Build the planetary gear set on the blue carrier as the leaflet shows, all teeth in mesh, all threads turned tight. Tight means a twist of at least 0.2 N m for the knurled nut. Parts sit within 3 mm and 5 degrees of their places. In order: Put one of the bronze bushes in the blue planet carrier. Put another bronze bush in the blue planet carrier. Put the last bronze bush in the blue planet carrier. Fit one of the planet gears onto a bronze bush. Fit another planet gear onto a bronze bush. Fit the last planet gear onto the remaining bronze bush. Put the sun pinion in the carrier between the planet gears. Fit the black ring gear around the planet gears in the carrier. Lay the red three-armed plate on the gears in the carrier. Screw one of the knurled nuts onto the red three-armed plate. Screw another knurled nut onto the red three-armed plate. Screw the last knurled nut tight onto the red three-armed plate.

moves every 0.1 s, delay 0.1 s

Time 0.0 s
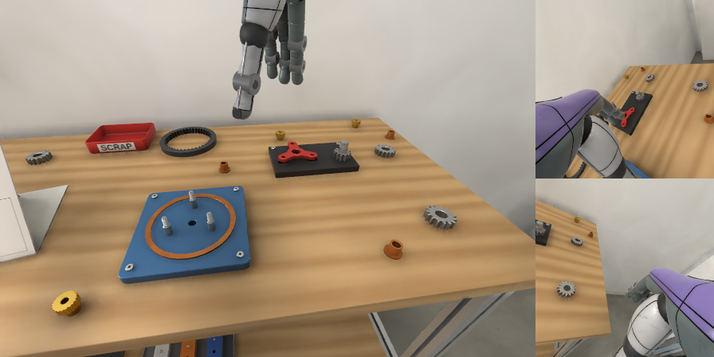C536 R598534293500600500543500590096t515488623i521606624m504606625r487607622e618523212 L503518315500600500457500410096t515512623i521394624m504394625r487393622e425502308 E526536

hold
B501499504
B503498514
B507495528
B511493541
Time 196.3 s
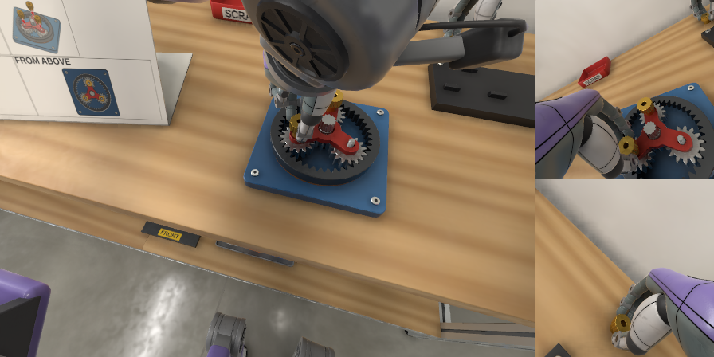C559 R595570370500600500503500600020t515529624i523565625m507563625r489543555e598518272 L512559306500600499487499401020t516472624i524437625m507438625r490460563e438495309 E515560

L499500499500555499500r500500497e441524489
L499500499500554499500t499491498r500500497
L499500499499551500500
L499500500499547500500t498492498r500499498
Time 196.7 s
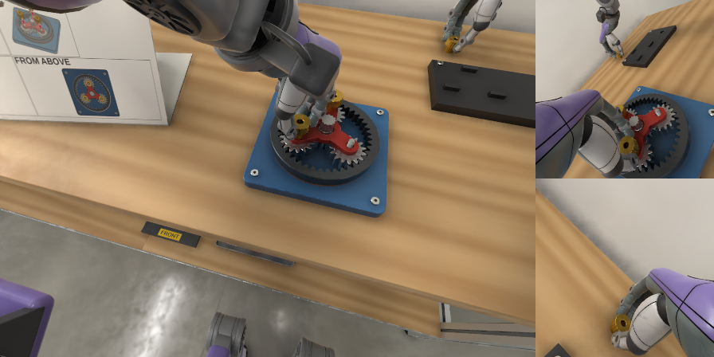C559 R595570370500600500503500600020t515529624i523565625m507563625r489543555e598518272 L512559306499600500420500440019t516472624i524437626m506438625r490460559e417504305 E515560

L499501500499545499500
L499500500499546499500
Re500500500 L499500500499547500500t499493498m501507497r500499499e507530510
L499501500499551501500
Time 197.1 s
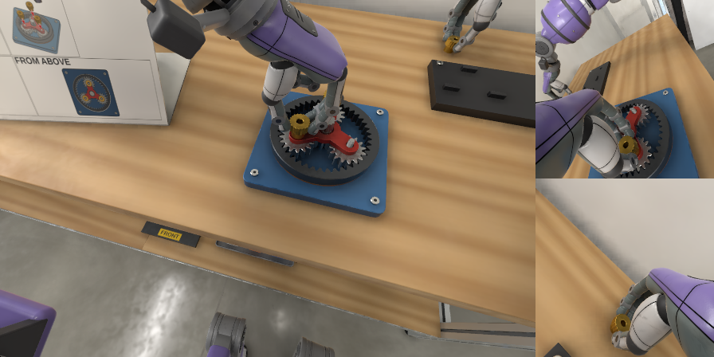C559 R595570370500600500503500600020t515529624i523565625m507563625r489543555e597518272 L512559306500600501400500503019t515471624i525437626m506437626r490459557e415513306 E515560

L499501500498553501500
L499500500498554501500r500499499
L499500500498543500500
L499500500499523500500
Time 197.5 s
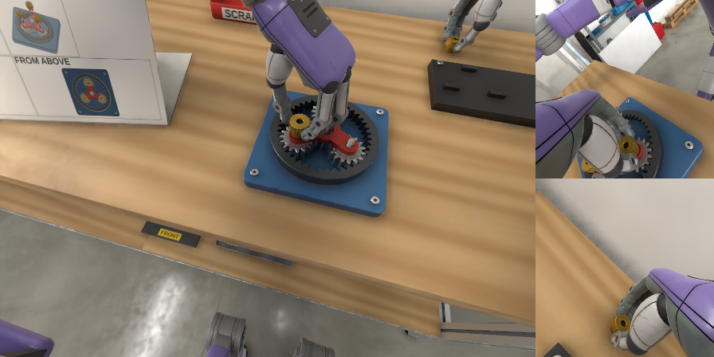C559 R595570370500600500503500600020t515529624i523565625m507563625r489543555e597518272 L512559306501600501429500570020t515472624i525437626m507437625r490458556e427521313 E515560

L498500500499507501500
hold
hold
Lt500496499i499504499m500504499
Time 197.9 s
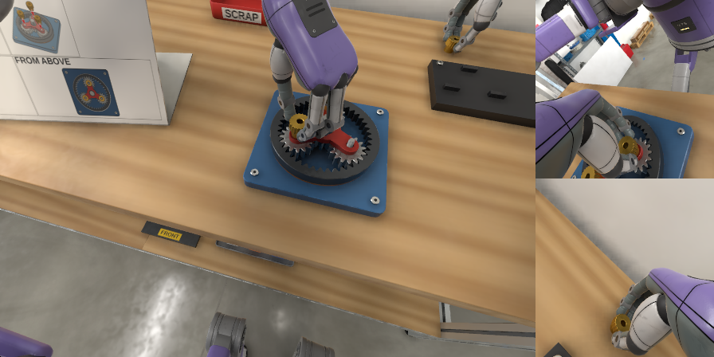C559 R595570370500600500503500600020t515529624i523565625m507563625r489543555e597518272 L512559306501600500438501578020t515472624i524437626m507437625r490457556e429522313 E515560

L499500500500497501500t501500500i500499500m500501500
L499500501500479501500t500501500m500499500
L498500501499458501500t500502500i500499500m500498500e469490487
L498500500499448501500t500502500i500498500m500498500
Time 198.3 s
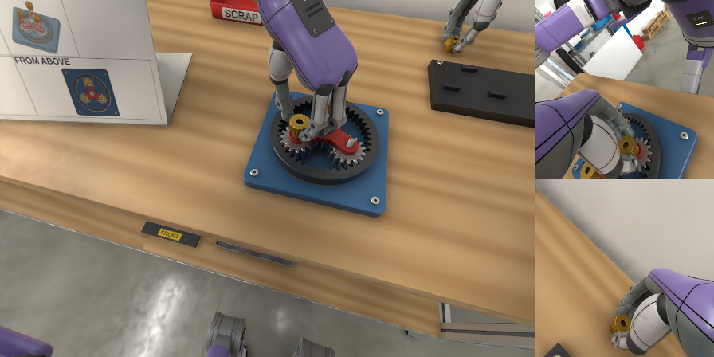C559 R595570370500600500503500600020t515529624i523565625m507563625r489543555e598518272 L512559306500600501418500557024t515473624i525435626m507434626r490457556e422520311 E515560

L499500500499447500500t500503500m500499499
L500500500499449500500t500502500i499498499m500499499e480481487
L501499499499450499500t501500500m500499499
L501499499499451499500t500499500
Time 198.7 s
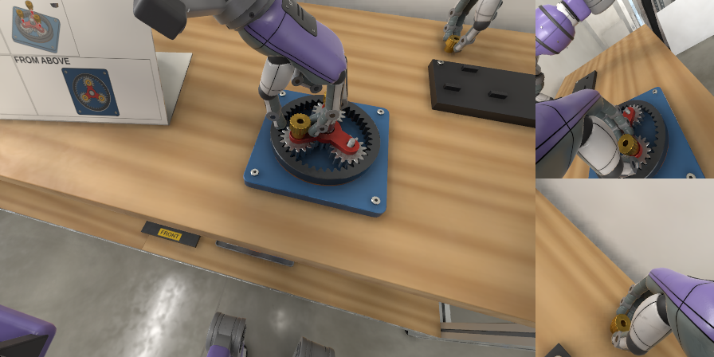C559 R595570370500600500503500600020t515529624i523565625m507564625r489543555e598518272 L512559306499600500401499487029t515475624i524432625m507432625r490457556e414513305 E515560

L500500499500451500500i500498500m500498500r500501502e513494506
L500500500500450500500t500500501r500501505
L501500501500448500500t500501500r500501505
L501499501500446500500t500501500r500501506
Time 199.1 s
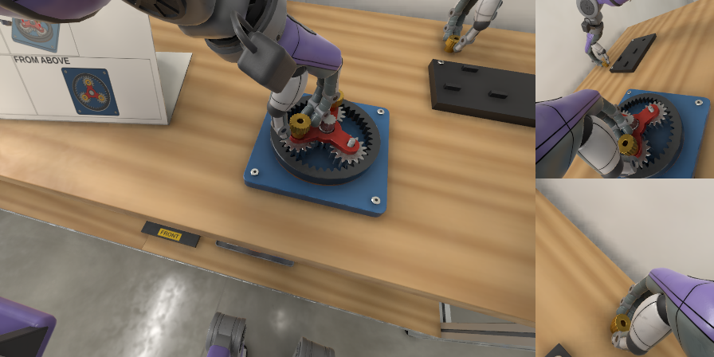C559 R595570370500600500503500600020t515529624i523565625m507564625r489543555e598518272 L512559306500600499434499424030t515475624i524430625m507430625r490459560e422509309 E515560

L501500500501444501500m499500500r500501505e561472513
L501500500501445502500e563472508
L500500500500444502500r500500502e561473501
L500500500500445502500e556471493
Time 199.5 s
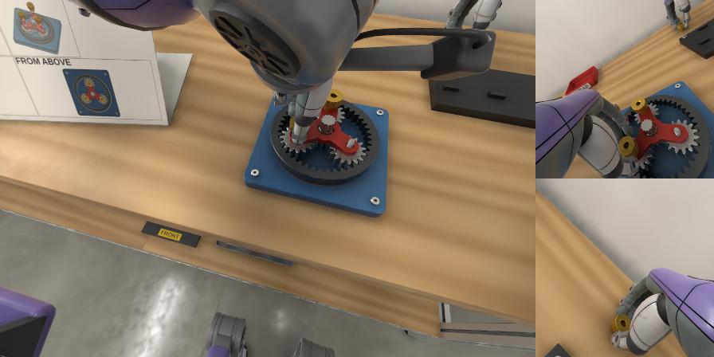C559 R595570370500600500503500600020t515529624i523565625m507563625r489543555e597518272 L512559306501600499509499400031t515476624i524430625m506430625r490460565e446499313 E515560

L500499500500445502500e549468487
L500500500500445502500e540479489
Rt502510497m500495498 L500500500500445501500e532488491
L500500500500454501500t500497500i499504500m500504500e525483487
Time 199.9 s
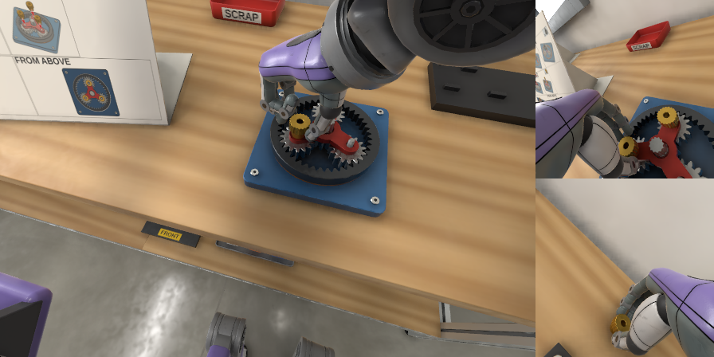C559 R595570370500600500503500600020t515529624i523565625m507563625r489543555e597518272 L512559306500600499578499437031t515476624i524430625m506430625r490459566e464490308 E515560

L500500500500473501500t500496500i499505500m500505500e515483488
L500499500500490500500i500505500m500505500
L500500500500499500500t500502500i500505500m500505500
L499500500500509500500t500502500i500505500m500505500
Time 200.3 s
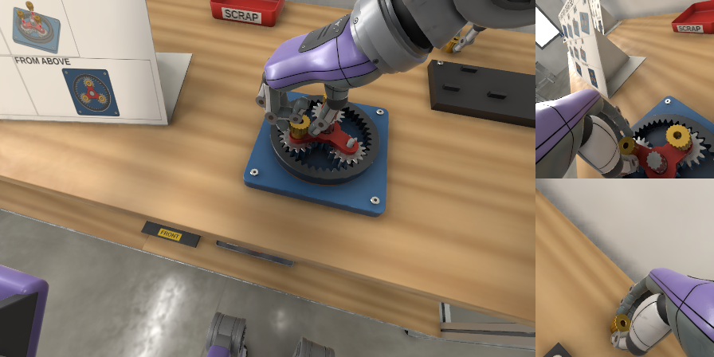C559 R595570370500600500503500600020t516529624i523564625m507563625r489543555e598518272 L512559306500600500591500458023t515474624i524436625m506436625r490459566e467485305 E515560

L500500500500530500500i500505500m500502500
L500500500500547500500t500496499i500501499m500501499e479494500
Rt500511497 L501500500500554500500t501491498i499503498m500502498r500500499
L500500499500555500500t501488498i499505498m500504498r500500497e460510509
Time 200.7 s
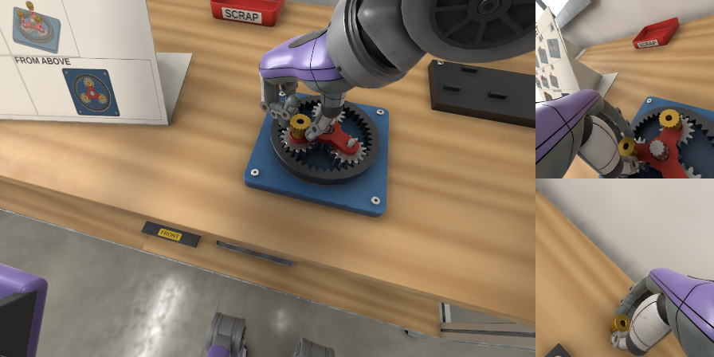C559 R595570370500600500503500600020t516529624i523564625m507563625r489543555e597518272 L512559306499600500554500416021t515474624i524437625m506438625r490459566e460484305 E515560

L500500499500555499500
L500500500500554499500i499507498m500505498r500500497e444529511
L500500500500554500500t499491498r500500497
L499500500499555500500
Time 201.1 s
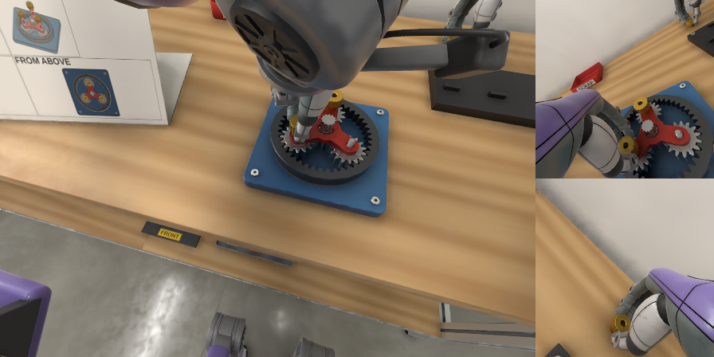C559 R595570370500600500503500600020t515529624i523564625m507563625r489543555e598518272 L512559306500600500477500403020t516472624i524437625m506438625r490459561e438494309 E515560

L499500500499555500500r500500497e439525490
L499500499500553499500
L499500499500550499500r500499497
L499500500499547499500e475514490
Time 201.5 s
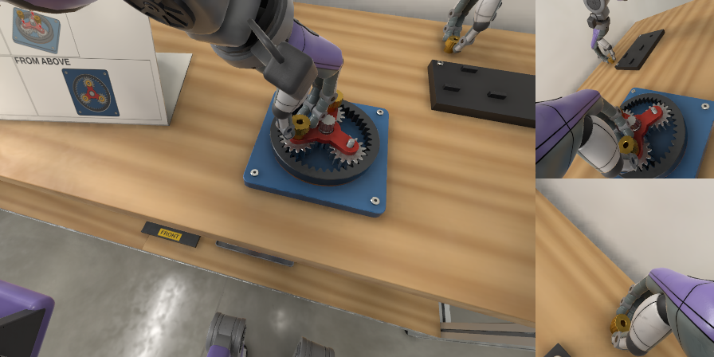C559 R595570370500600500503500600020t515529624i523564625m507563625r489543555e597518272 L512559306499600501416500446020t515471624i524437625m506437625r490459558e417504305 E515560

L499500500499546500500
L499499500499544500500m500506498r500499499e495518502
Re500500500 L499500500498545500500e505533510
L499500500498550500500
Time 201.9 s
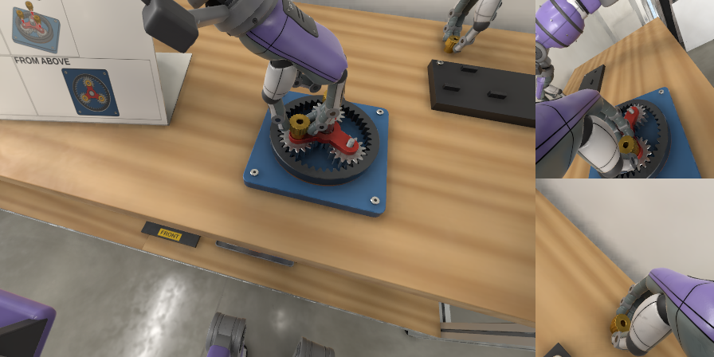C559 R595570370500600500503500600020t515529624i523564625m507563625r489543555e597518272 L512559306499600501401499510020t515471624i524436625m506437625r490458556e415513306 E515560

L499500500499553500500
L499500500499555500500
L499500500498545500500
L499500500498525501500
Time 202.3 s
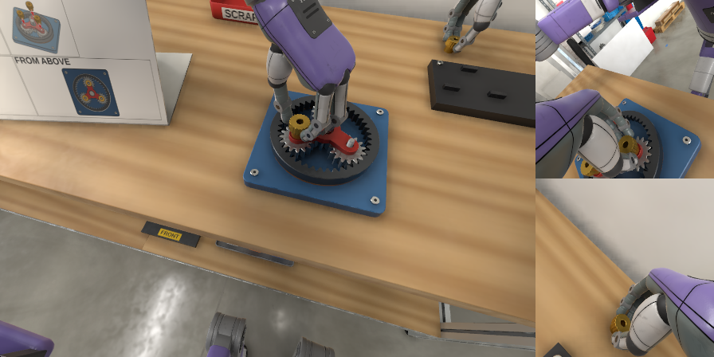C559 R595570370500600500503500600020t515529624i523564625m507563625r489543555e597518272 L512559306501600501432500574020t515471624i524436625m506437625r490457556e426521313 E515560

L499499499499508501500
hold
hold
Lt499496499i499504499m500504499
